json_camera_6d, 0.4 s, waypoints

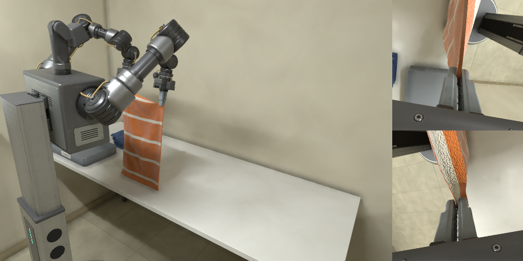R -170 -133 1394, -17 97 16, 54 -5 84, 4. L -382 -209 1519, -17 97 17, -54 5 -84, 4. Base. Camera 850, 4 -93 -36
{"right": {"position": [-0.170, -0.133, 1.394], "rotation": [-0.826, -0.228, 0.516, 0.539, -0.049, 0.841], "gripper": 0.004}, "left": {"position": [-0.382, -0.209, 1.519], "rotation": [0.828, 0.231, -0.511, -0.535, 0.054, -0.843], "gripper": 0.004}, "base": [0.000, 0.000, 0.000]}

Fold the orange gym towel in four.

{"right": {"position": [-0.139, -0.115, 1.452], "rotation": [-0.825, -0.228, 0.517, 0.556, -0.164, 0.815], "gripper": 0.000}, "left": {"position": [-0.351, -0.191, 1.577], "rotation": [0.828, 0.232, -0.510, -0.551, 0.171, -0.816], "gripper": 0.006}, "base": [0.000, 0.000, 0.000]}
